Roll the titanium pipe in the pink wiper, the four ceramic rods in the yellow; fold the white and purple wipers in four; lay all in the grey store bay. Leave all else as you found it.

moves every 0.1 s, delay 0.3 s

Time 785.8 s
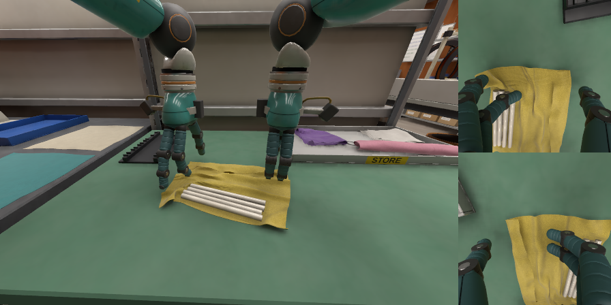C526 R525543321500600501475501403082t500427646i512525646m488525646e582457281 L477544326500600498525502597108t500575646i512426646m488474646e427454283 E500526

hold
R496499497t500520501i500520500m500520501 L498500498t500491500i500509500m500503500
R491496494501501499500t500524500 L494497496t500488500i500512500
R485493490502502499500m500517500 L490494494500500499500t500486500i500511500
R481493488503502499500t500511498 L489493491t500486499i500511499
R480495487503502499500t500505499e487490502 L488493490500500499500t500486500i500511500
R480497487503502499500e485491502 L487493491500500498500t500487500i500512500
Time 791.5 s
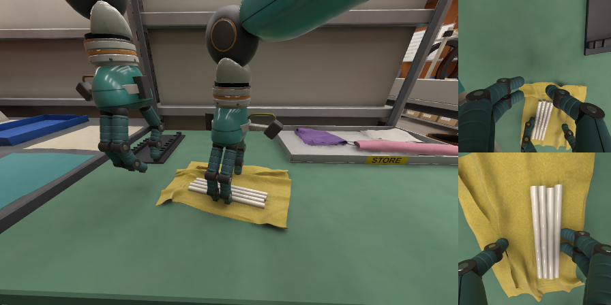C526 R502548316500600500464500407076t500453645i512545646m488546647e564461285 L462535314506600499526500596031t500525646i512477647m488477647e406445273 E500526

R502500505
R502500505
R502501505
R502501506
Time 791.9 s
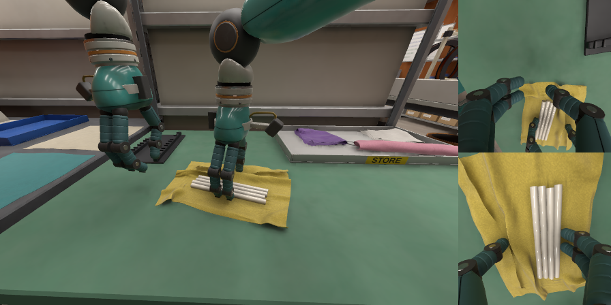C526 R503548318500600500464500407076t500453645i512545646m488546647e564462285 L462535314506600499526500596031t500525646i512477647m488477647e406445273 E500526

R502500506
R502500505
R502500505
R502500504
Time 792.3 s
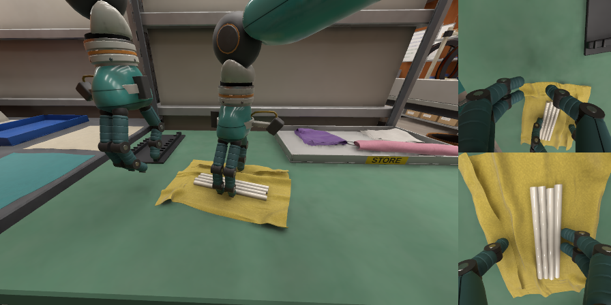C526 R504548321500600500464500407076t500453645i512545646m488546646e564463285 L462535314506600499526500596031t500525646i512477647m488477647e406445274 E500526

R501500502
hold
hold
hold
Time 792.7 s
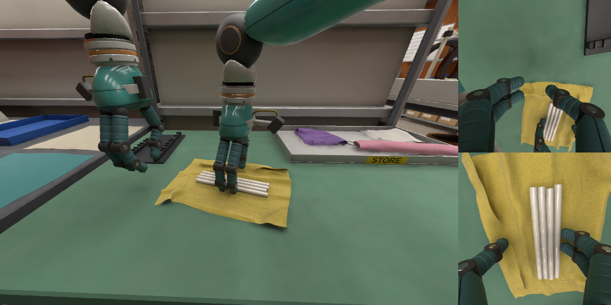C526 R504548322500600500464500407076t500453645i512545646m488546646e564464285 L462535314506600499526500596031t500525646i512477647m488477647e406445273 E500526

hold
R500501500
R500501500499500500500
hold
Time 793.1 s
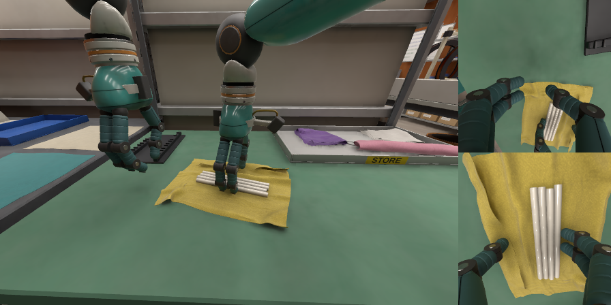C526 R504548322500600500464500407076t500453645i512545646m488546646e564464285 L462535314506600499526500596031t500525646i512477647m488477647e406445273 E500526

hold
hold
Rt500490500i500510500m500510500
Rt500498502i500508501m500508501
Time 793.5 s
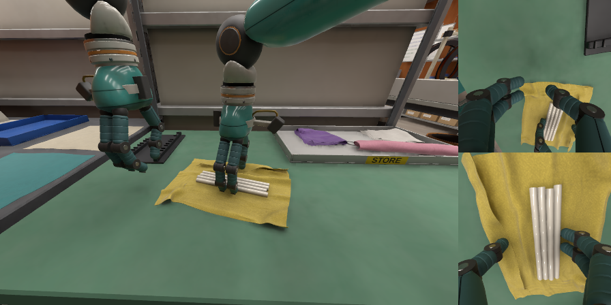C526 R504548322500600499464499407076t500453645i512545646m488546646e564464285 L462535314506600499526500596031t500525646i512477647m488477647e406445273 E500526

Rt500498502i500508501m500508501
Rt500499502i500506501m500506501
Rt500496502i500506501m500506501
Rt500495502i500506501m500506501
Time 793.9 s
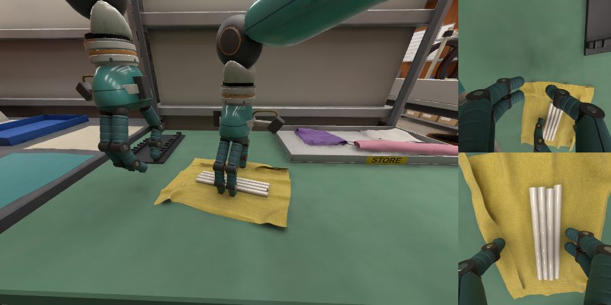C526 R504548322500600499464499407088t500448646i512553647m488553647e564464285 L462535314506600499526500596031t500525646i512477647m488477647e406445273 E500526

Rt500494501i500506500m500506500
Rt500492500i500507500m500507500
Rt500491499i500507499m500507499 L500500500
Rt500491499i500507499m500507499
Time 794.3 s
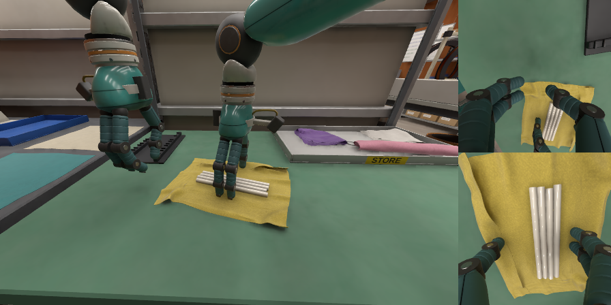C526 R504548322500600500464500407099t500445649i512560648m488561648e564464285 L462535314506600499526500596031t500525646i512477647m488477647e406445274 E500526

Rt500492499i500507499m500507499
Rt500492498i500506499m500506499
Rt500491497i500504499
Rt500492498
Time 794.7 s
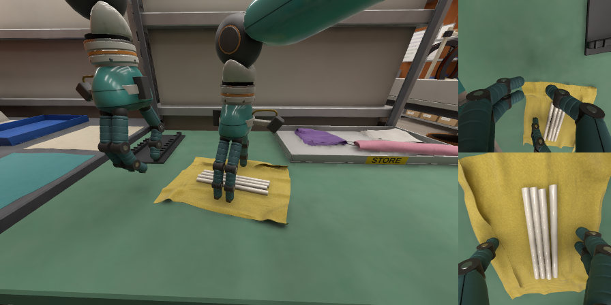C526 R504548322500600500464500407116t500436648i512569647m488569647e564464285 L462535314506600499526500596031t500525646i512477647m488477647e406445274 E500526

Ri500501500
hold
hold
hold
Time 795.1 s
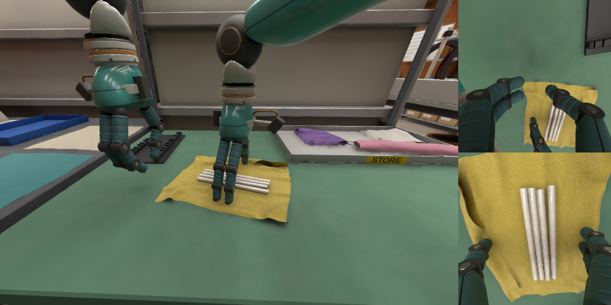C526 R505548322500600499464499407126t500425646i512574646m488574647e564464285 L462535314506600499526500596031t500525646i512477647m488477647e406445273 E500526

hold
R500500501
R500499502
R501498502
R502499504
R502500505
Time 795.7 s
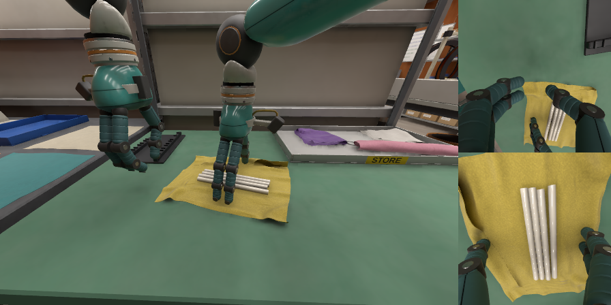C526 R505548323500600499464499407126t500425646i512574647m488574647e564464285 L462535314506600499526500596031t500525646i512477647m488477647e406445273 E500526

R502501505
R502500506
R502500506
R502500505
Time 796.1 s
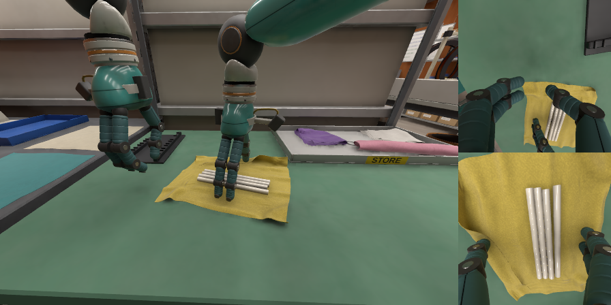C526 R505548324500600499464499407126t500425646i512574647m488574647e564464285 L462535314506600499526500596031t500525646i512477647m488477647e406445273 E500526

R503500505
R502501505
R502501505
hold
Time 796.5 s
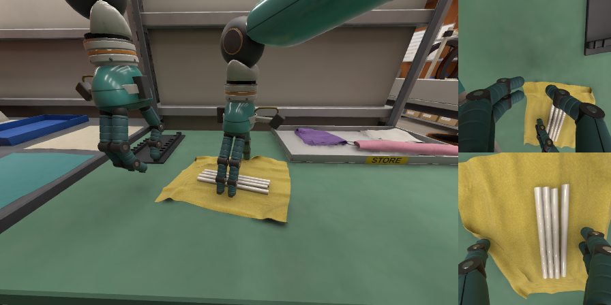C526 R506548327500600499464499407126t500425646i512574647m488574647e563465285 L462535314506600499526500596031t500525646i512477647m488477647e406445273 E500526

R501500501
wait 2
R500495501e499493500
R500490501
R500488501
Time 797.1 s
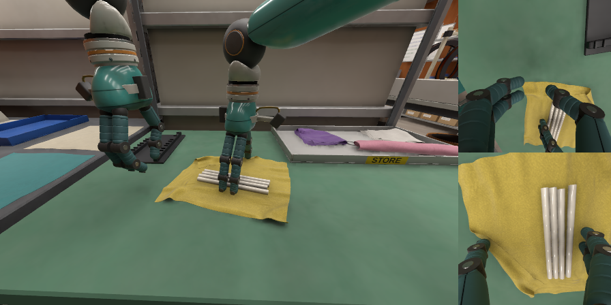C526 R507548328500600499464499407126t500425646i512574647m488574647e563466285 L462535314506600499526500596031t500525646i512477647m488477647e406445273 E500526

R500489501
R500493501
hold
hold
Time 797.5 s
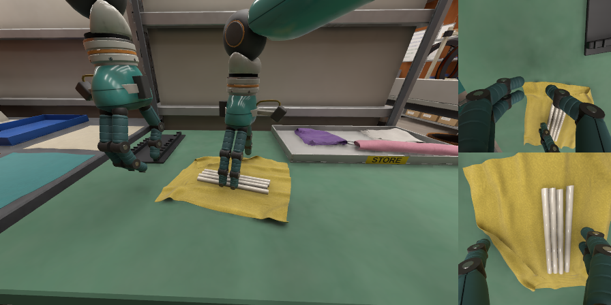C526 R507544329500600499464499407126t500425646i512574647m488574647e563463285 L462535314506600499526500596031t500525646i512477647m488477647e406445273 E500526

hold
R502499497t500508500i500492500m500492500 L503500501500499501500t500507500i500492500m500492500
R505497493500499500500t500512500i500488500m500488500 L507500502t500516500i500483500m500484500
R509495490i500489500m500489500 L511501504499499501500t500523500i500476500m500477500
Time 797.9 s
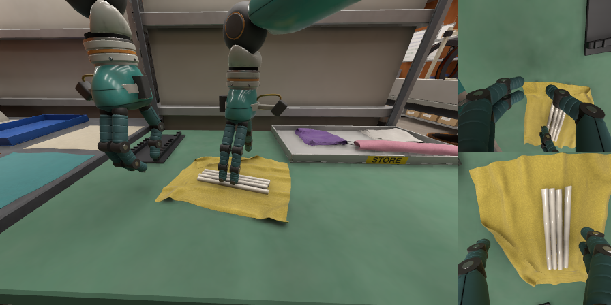C526 R507543329500600499464499407126t500425646i512574647m488574647e563462285 L462535314506600499526500596031t500525646i512477647m488477647e406445274 E500526

R511494488500498500500t500509499i500490499m500489499 L513501504499499502500t500526500i500473500m500473500
R511494487t500507500i500489500m500489500 L513502504499498502500t500527499i500472499m500472499
R510494485499498501500t500506500i500489500m500489500 L514502504499498502500t500528499i500475500m500473499
R509496484499498501500t500506500i500488500m500488500 L514502504499498503500t500517500i500480499m500483500
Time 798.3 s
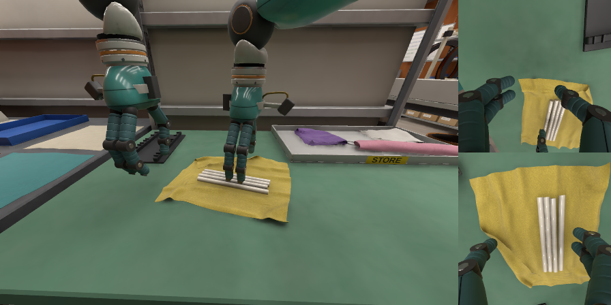C526 R510541326500600499465499406108t500436646i512562647m488562647e567460285 L465535315504600498525501597066t500542646i512459647m488460647e409445275 E500526

R509498484499498500500t500507500i500489500m500488500 L514502504t500509500m500488499
R509499483t500507500i500489500m500488500e512491496 L513503503500499502500t500506499
R508500483500499500500t500508500i500488500m500488500 L513504502t500503499
R507501483500499500500t500508500i500488500m500488500 L513504501
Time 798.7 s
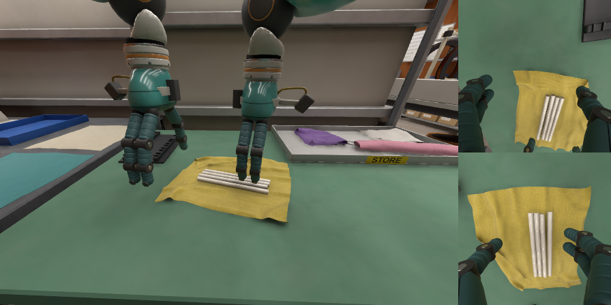C526 R514539319499600499468498405087t500445646i512548647m488548647e575457283 L471536317501600496522503597125t500571646i512429647m488430647e416446278 E500526

R506502482t500509500i500488500m500488500 L513505501
R505503482t500509500i500488500m500488500 L512507501
R505504483t500509500i500488500m500488500 L511508501e512503503
R504505483t500512500i500489500m500494500 L507510500
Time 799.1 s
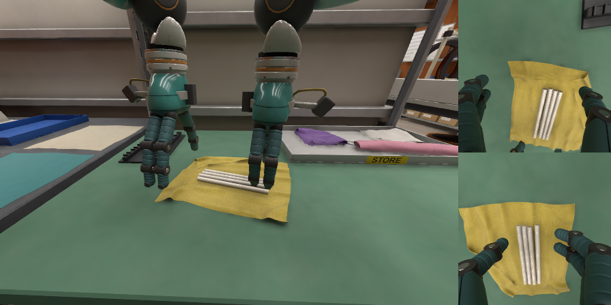C526 R517539311499600499470498405064t500454646i512535647m488534647e580454282 L476537318499600496521504598126t500575645i512426646m488426646e422448281 E500526

R503506483t500512500i500494500m500494500 L503512500
R502506487t500513500i500496500m500496500 L500512500
R501504491t500507500m500499500 L500508500
Rt500508497i500492498m500492498
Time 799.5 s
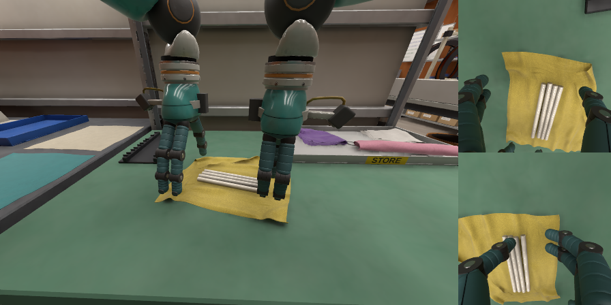C526 R519541304499600499470498405039t500466646i512522647m488523647e584453280 L480541318499600496521504598126t500575645i512426646m488426646e427450282 E500526

Rt500504500i500499500m500499500
Rt500507498i500496499m500495499
R500500500t500513496i500492497m500492497
Rt500501500i500501500m500501500
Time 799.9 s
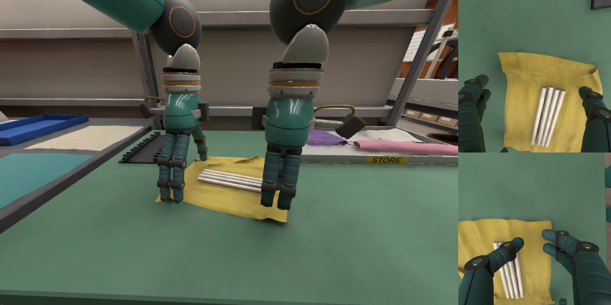C526 R520543301499600498470498405023t500477645i512517646m488518646e585454280 L480544318499600496521504598126t500575645i512426646m488426646e427452283 E500526

Rt500497502i500505501m500504501
Ri500507502
hold
hold
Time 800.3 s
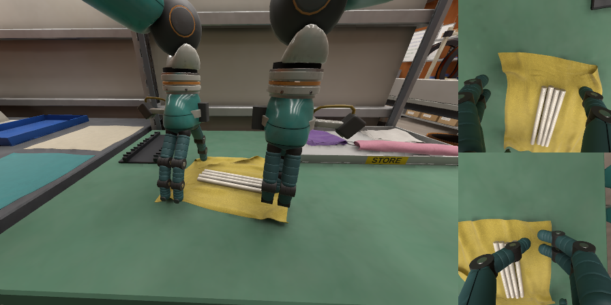C526 R520543301499600498470498405013t500484643i512513645m488514645e585454280 L480544318499600496521504598126t500575645i512426646m488426646e427452283 E500526

L499501501
L499503502499499500500
L499505502
L499505501499500500500
L499505502
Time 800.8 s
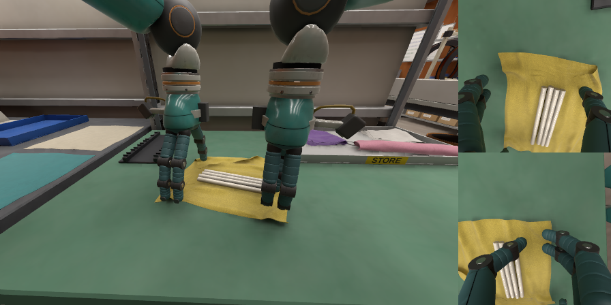C526 R520543301499600498470498405022t500480646i512519647m488518646e585454280 L480544318499600496521504598126t500575645i512426646m488426646e427452283 E500526

L499505502499500501500
L499504501
L500502501
hold
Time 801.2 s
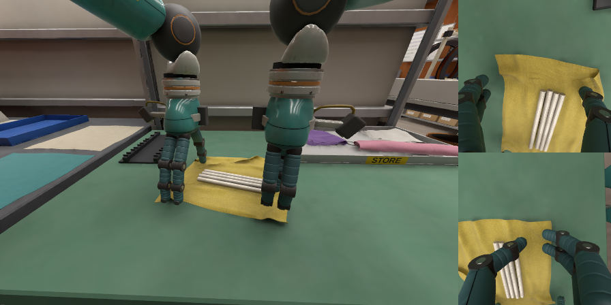C526 R520543301499600498470498405022t500480646i512519647m488518646e585454280 L480546319499600495521505598126t500575645i512426646m488426646e428454283 E500526

hold
hold
L500500504
L501500508
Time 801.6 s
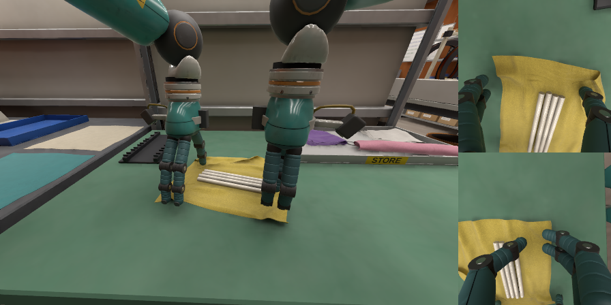C526 R520543301499600498470498405022t500480646i512519647m488518646e585454280 L479547319498600494521506598126t500575645i512426646m488426646e429455283 E500526

L502500510
L501500510
L501500510
L501500510500500499500
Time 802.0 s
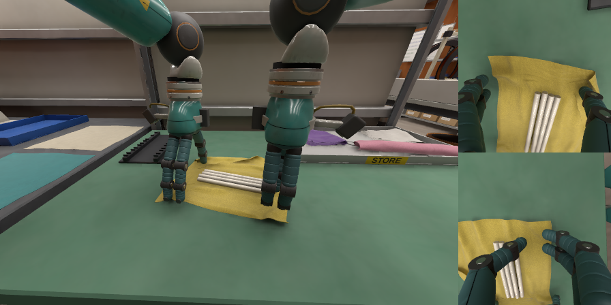C526 R520543301499600498470498405022t500480646i512519647m488518646e585454280 L480547322498600494521506598126t500575645i512426646m488426646e429456284 E500526

L502500510
L501500509
L501500506
hold
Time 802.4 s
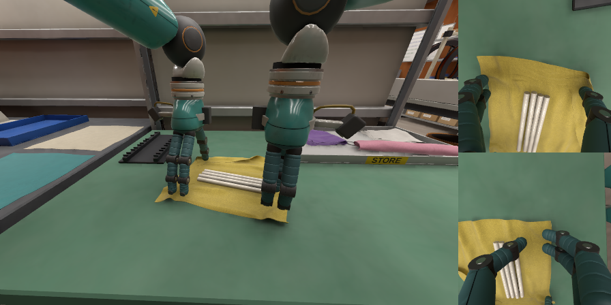C526 R520543301499600498470498405022t500480646i512519647m488518646e585454280 L480547326499600494521506598126t500575645i512426646m488426646e432458284 E500526

hold
hold
L499497499
L499493497
L499493493
